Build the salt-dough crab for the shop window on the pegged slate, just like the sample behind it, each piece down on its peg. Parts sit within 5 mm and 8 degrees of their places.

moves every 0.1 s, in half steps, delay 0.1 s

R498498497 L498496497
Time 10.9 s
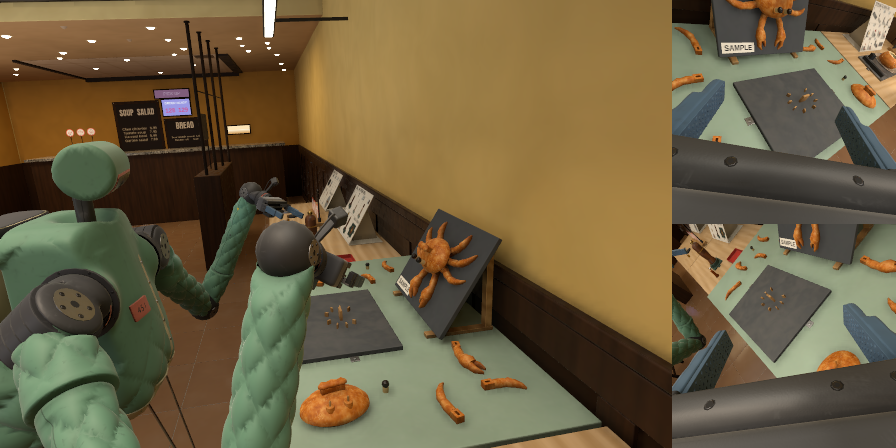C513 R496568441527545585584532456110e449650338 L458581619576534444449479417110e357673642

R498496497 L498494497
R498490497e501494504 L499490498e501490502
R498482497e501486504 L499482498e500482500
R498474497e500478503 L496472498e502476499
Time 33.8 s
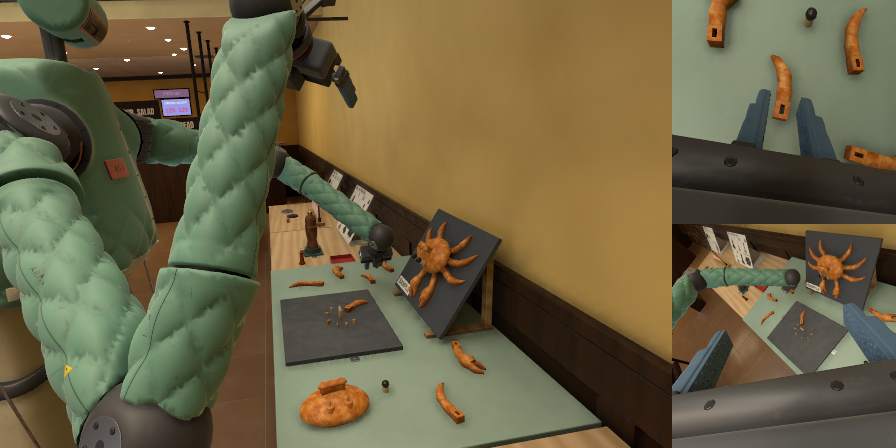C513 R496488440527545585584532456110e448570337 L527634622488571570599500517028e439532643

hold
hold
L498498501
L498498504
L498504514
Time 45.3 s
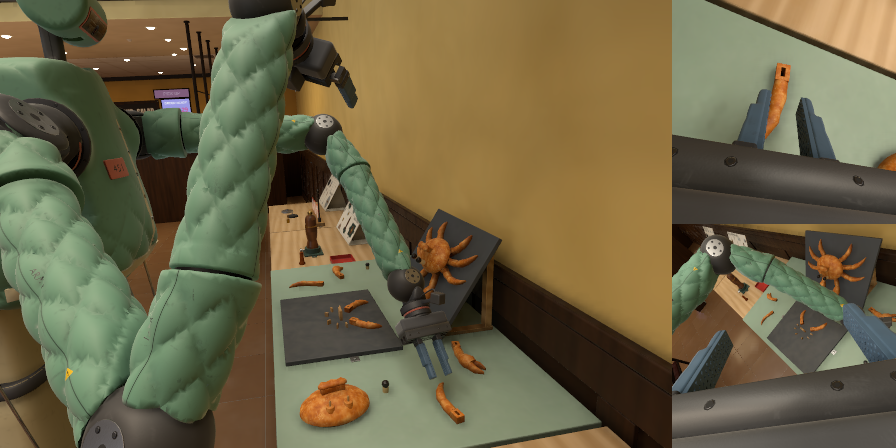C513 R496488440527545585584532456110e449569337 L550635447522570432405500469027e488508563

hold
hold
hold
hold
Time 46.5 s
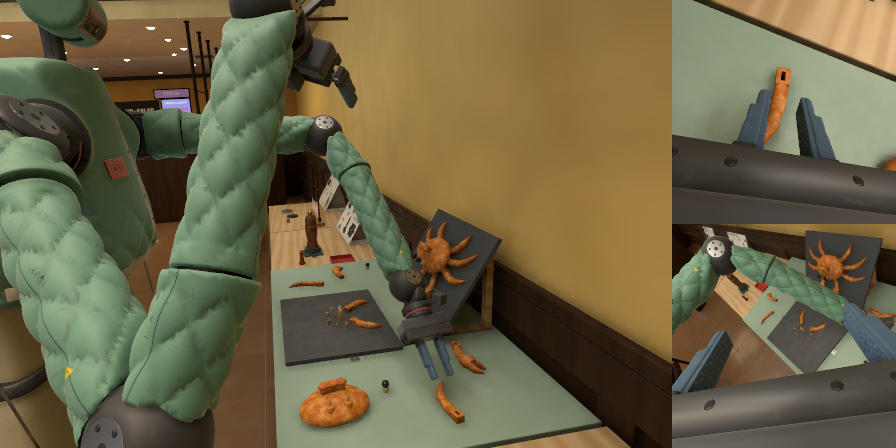C513 R496488440527545585584532456110e449569337 L550635446522570432405500469027e488508562

L506532474
L507544475502498499500
L501548484e499552454
L500538497
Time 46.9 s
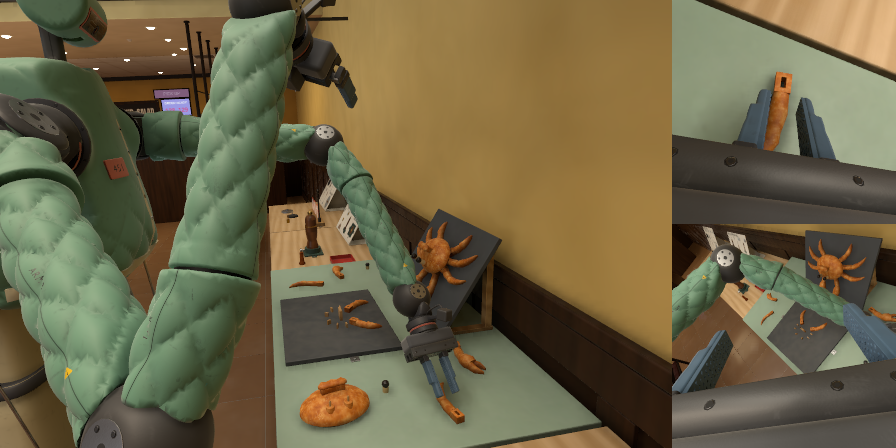C513 R496488440527545585584532456110e449569337 L552643441522571433405500469027e488515556

L497528502
L498514504
L497504502
hold
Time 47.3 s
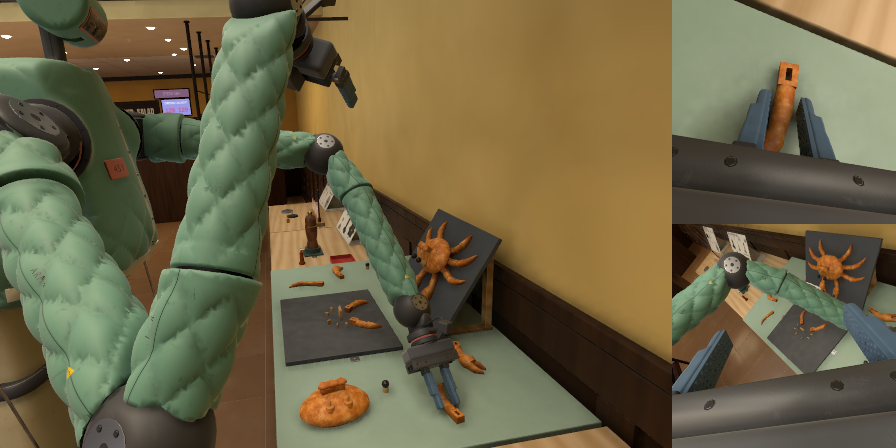C513 R496488440527545585584532456110e449569337 L552649441522570433405500469027e488520554

hold
L498498501
L497498502500500500497
hold
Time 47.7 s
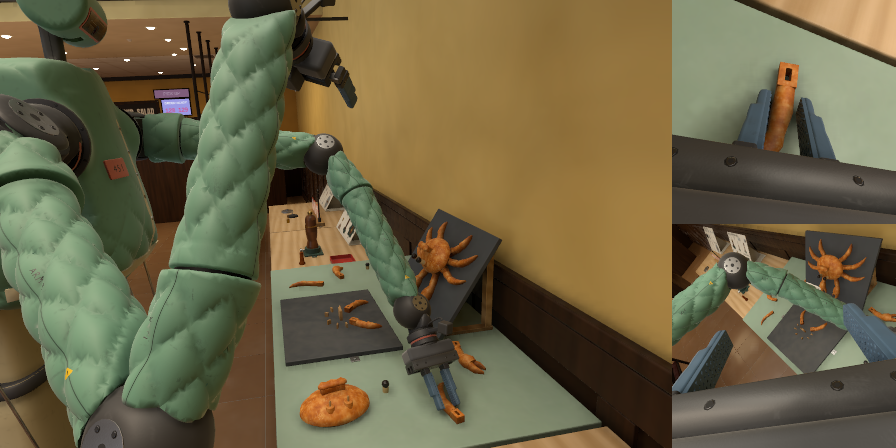C513 R496488440527545585584532456110e449569337 L552649441522571433405500469027e488521554

L498496504500500500497
hold
L498496501500500500497
hold
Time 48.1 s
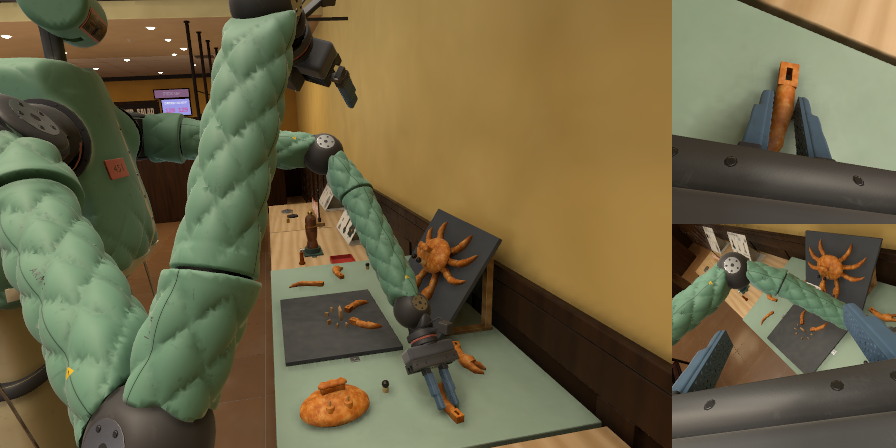C513 R496488440527545585584532456110e449569337 L552649441522571433405500469022e488521554

L497494502
L497484502500500500497
L497468502
L495446506
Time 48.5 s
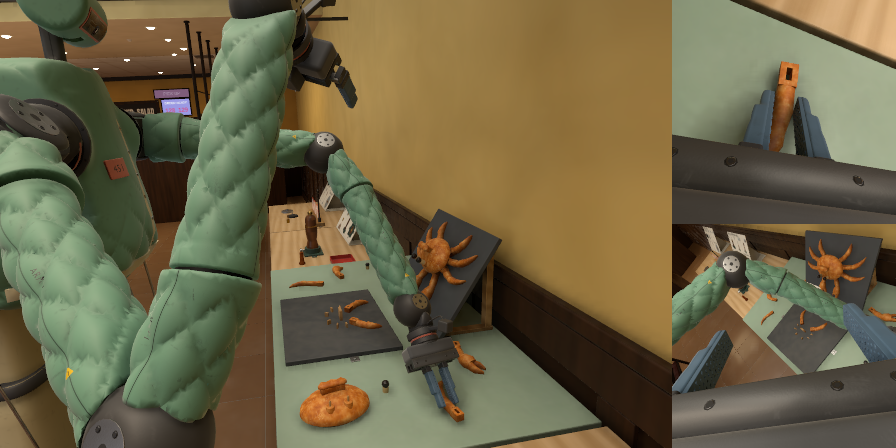C513 R496488440527545585584532456110e449569337 L552647441522571433405500469021e488520554

L490430517
L476432545
L461448572498498501500
L453466588
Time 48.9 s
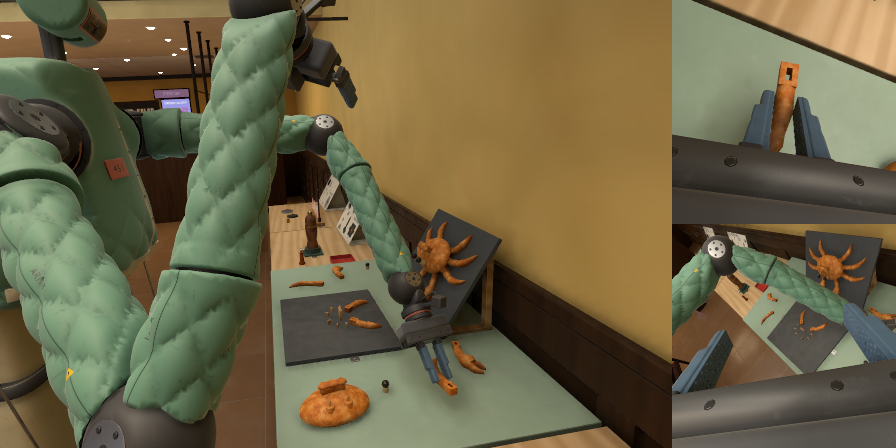C513 R496488440527545585584532456110e449569337 L548634447523571433405500468021e488508560

L449484593500498500500
L449494596
L449496593
L447498595500500500500
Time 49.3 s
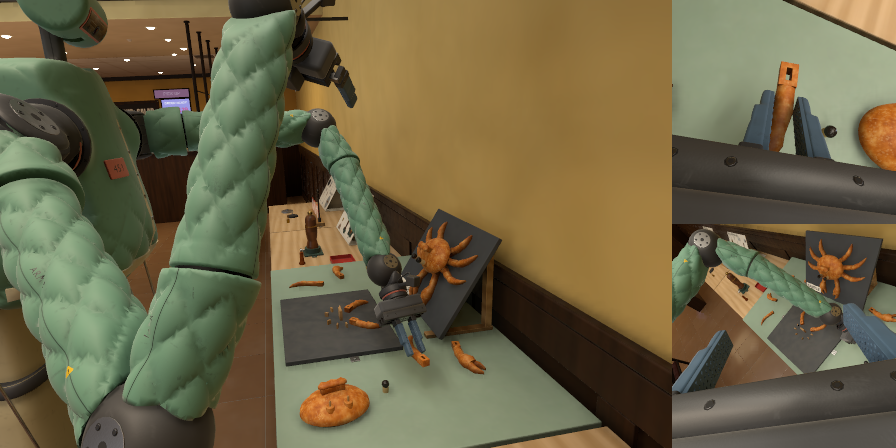C513 R496488440527545585584532456110e449569337 L538631467524571433406500467021e484503581

L447498595500498500500
L449498596
L449498596
L449498593498498501500
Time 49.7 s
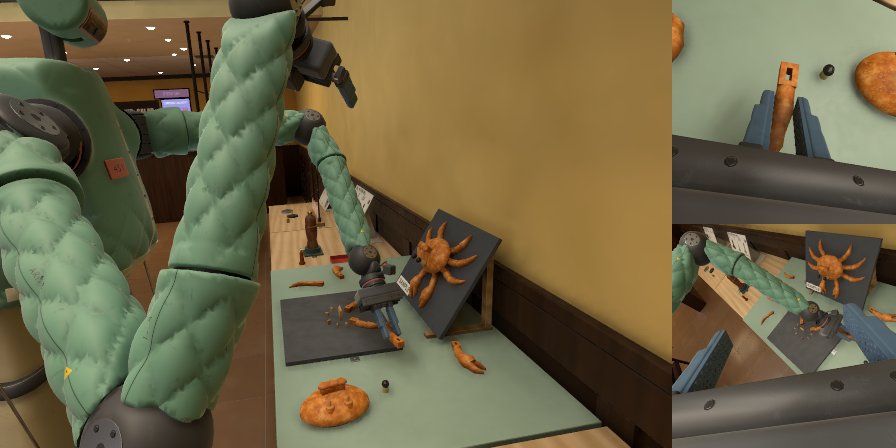C513 R496488440527545585584532456110e449569337 L528631487525571434406501465021e475502602

L449498596
L449498593
L449496593500498500500
L449498596
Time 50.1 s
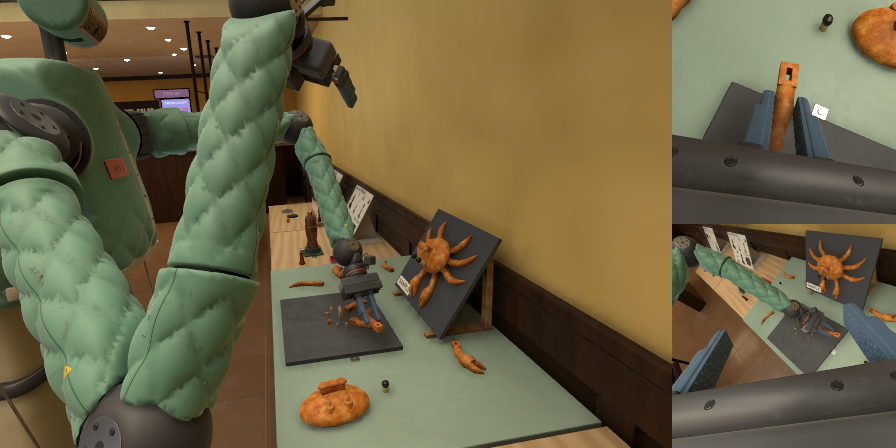C513 R496488440527545585584532456110e448569337 L517631507525570434407500464021e464502621

L449496593
L451498592500498500500
L449498596
L449498593
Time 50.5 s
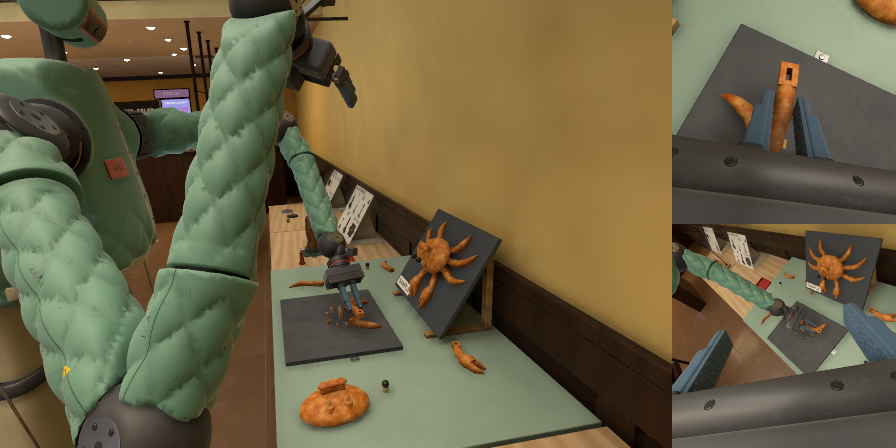C513 R496488440527545585584532456110e448570337 L506631528527570434407500463021e449501638

Re503504508 L449498596500498500500e434494555
L447498595e433492551
L450498591
L449504593
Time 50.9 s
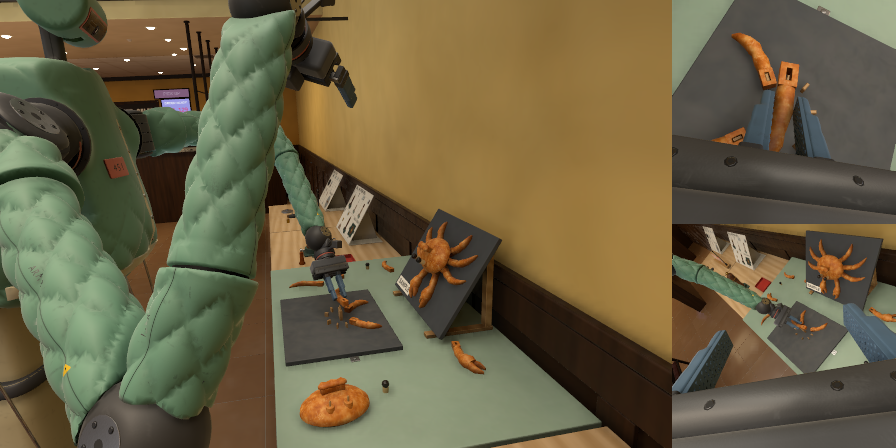C513 R496487440527545585584532456110e448570337 L496631548528570435408501462021e432499652

L453510588
L464524566500498500500
L478538538
L490536517
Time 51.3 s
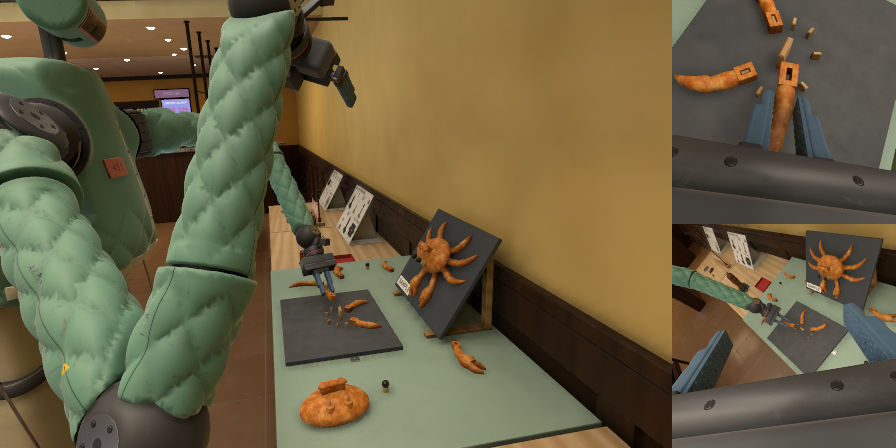C513 R495487441527545585584532456110e448570337 L487635564528570435408501461021e417500662

L497524502
L499510498
hold
hold
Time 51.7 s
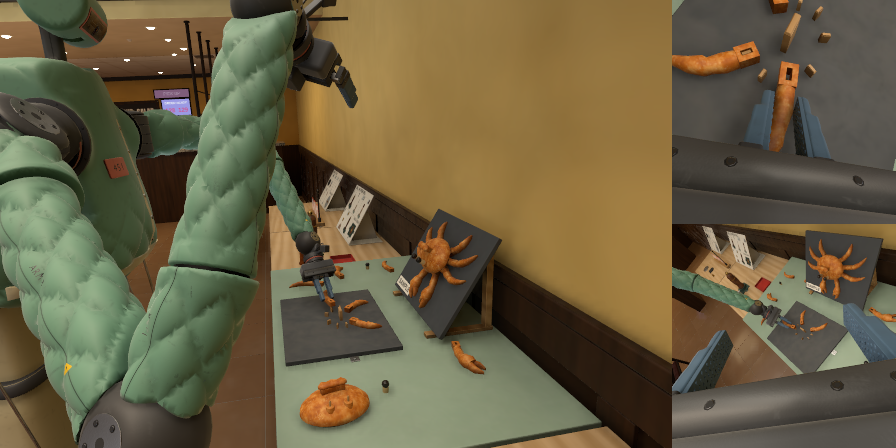C513 R496488441527545585584532456110e448570337 L487640566528570435408500461021e415505663

hold
hold
hold
L500498497
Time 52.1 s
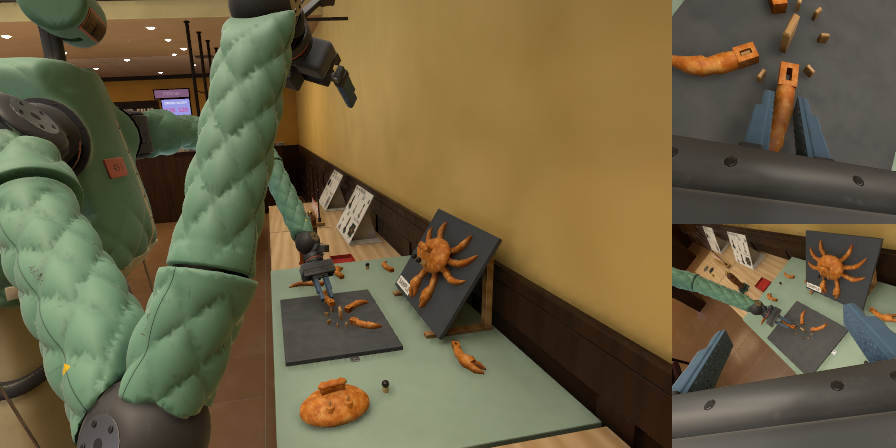C513 R495487441527545585584532456110e448570337 L487640566528570435408500461021e415505663

L501498494
hold
hold
hold
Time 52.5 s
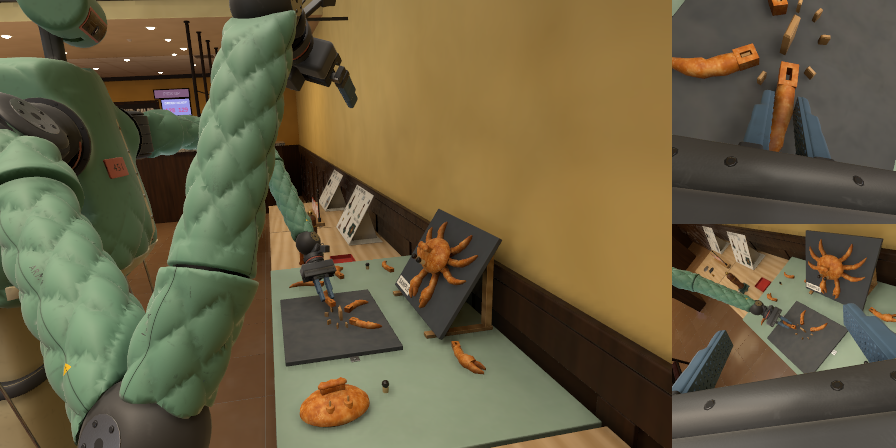C513 R496488441527545585584532456110e448570337 L487640565528570435408500461021e415505663

hold
L497498500
hold
hold
L497498500
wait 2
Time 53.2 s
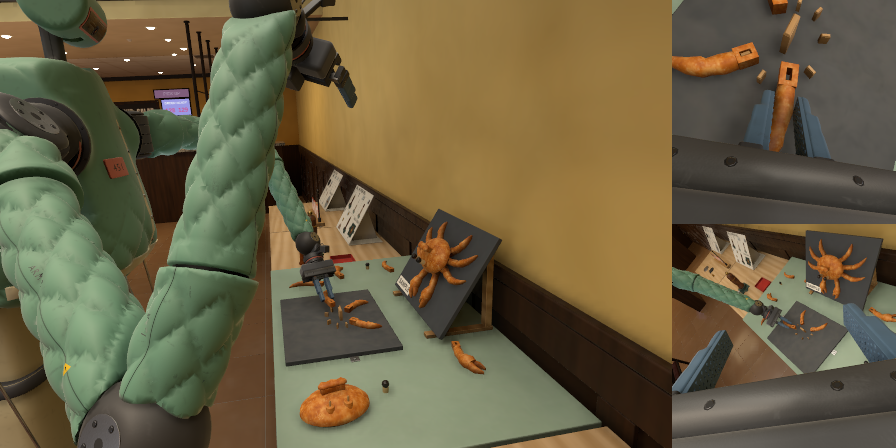C513 R496487441527545585584532456110e448570337 L487640566528570435408500461021e415506663

hold
L497498500
L497498500500498500500
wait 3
L500500500
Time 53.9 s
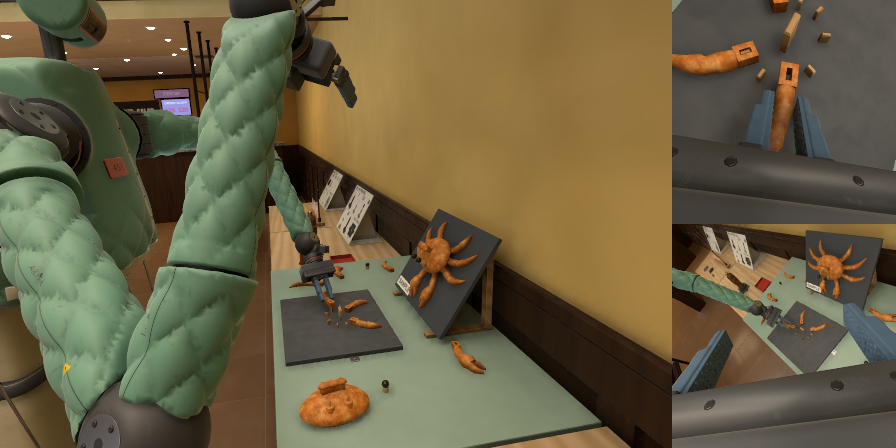C513 R496487441527545585584532456110e448570337 L487640566529570435408500460021e415506663

L500502500
L500502500
L497504500
L497508500
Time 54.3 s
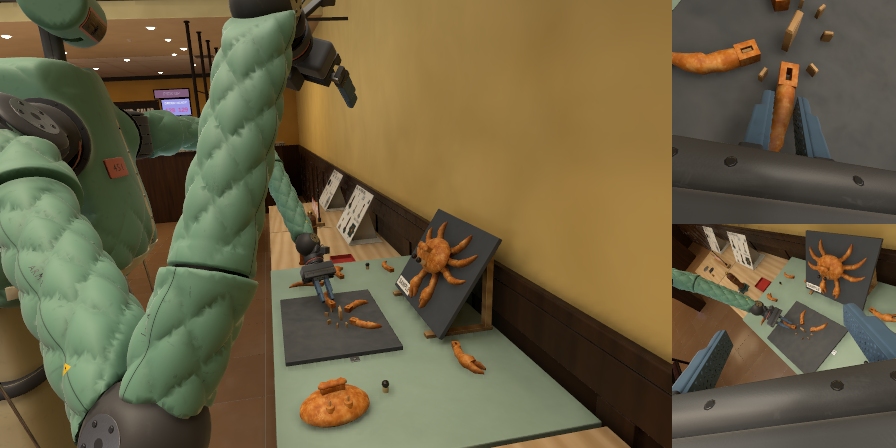C513 R496487441527545585584532456110e448570337 L487641566529570435408500460021e415507663

L497510500
L499510498
L499510498
L497508500
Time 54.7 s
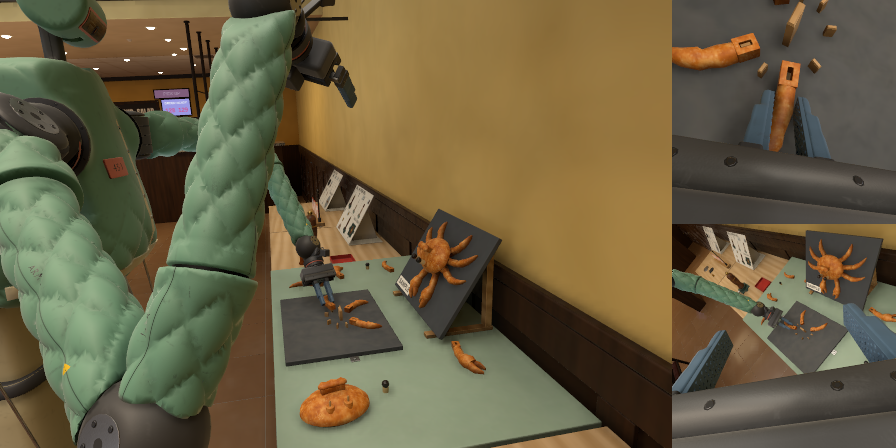C513 R496487440527545585584532456110e448570337 L487644566529570435408500460021e415509663

hold
L497500500
hold
hold
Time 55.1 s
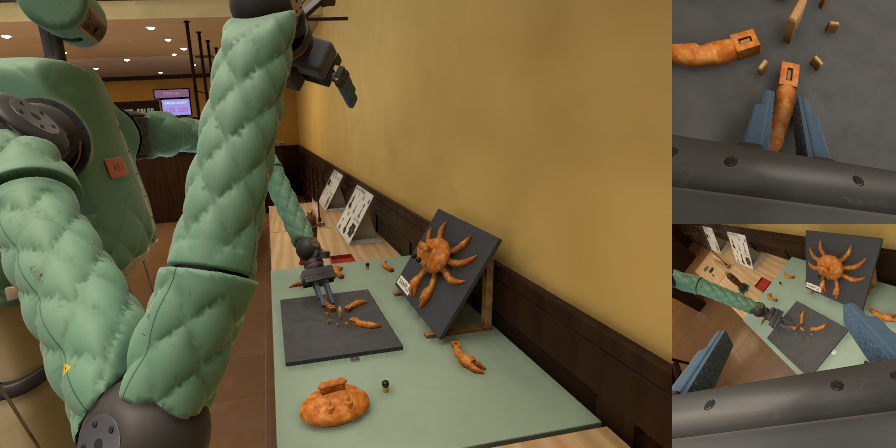C513 R496487440527545585584532456110e448570337 L487645566529570435408500460021e415510662

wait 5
L497496500500500500507
hold
hold
hold
L497490500
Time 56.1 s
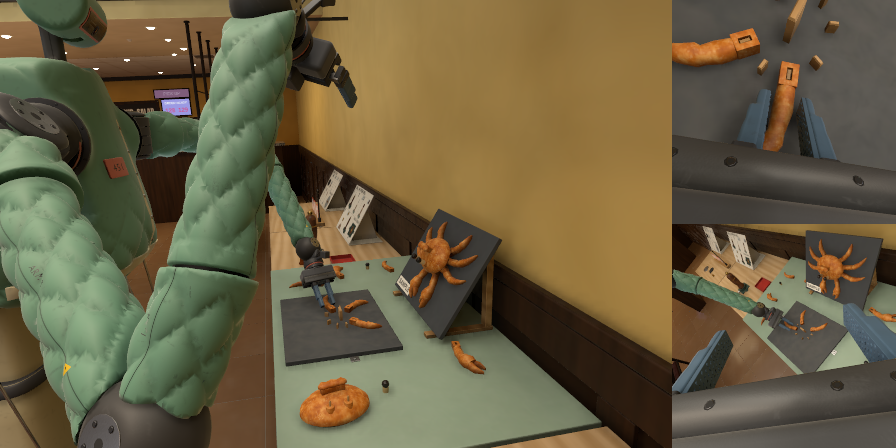C513 R496487441527545585584532456110e448570337 L487645566529570435408500460028e415510663

L497478500
L500462510
L502450530
L502454558501502502500
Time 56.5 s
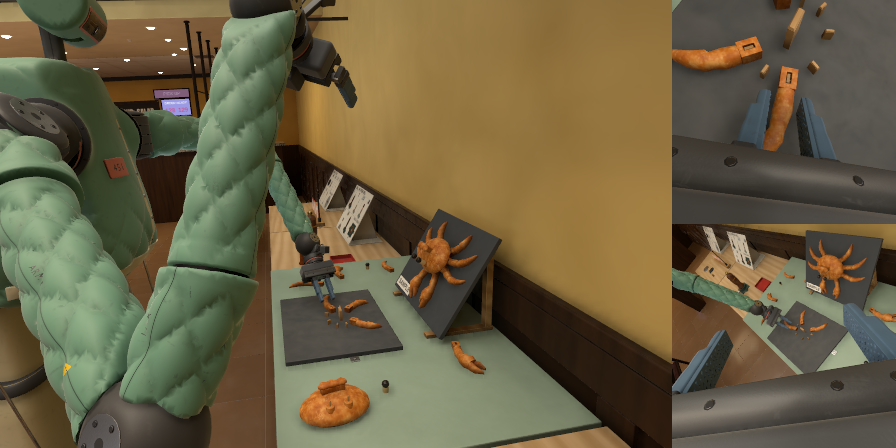C513 R496487441527545585584532456110e448570337 L487640568529570435408500460028e414507663

L504468588e466474517
L505484603e449500525
Re506504508 L505494610503502500500e442520522
Re505504506 L508496610e441530521
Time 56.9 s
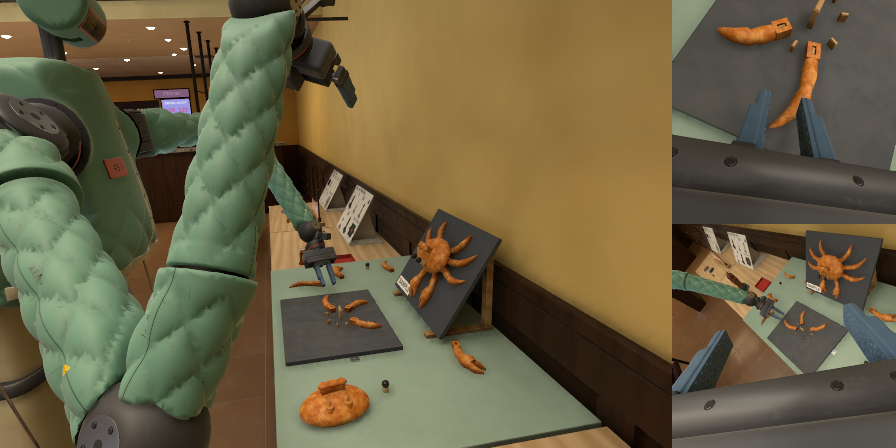C513 R496487440527545585584532456110e448570337 L488634587528571435408500461028e404500668

L507498609e441538518
L506498607501502502500e446542514
L507496609e451542511
L508494607503502500500e465542506
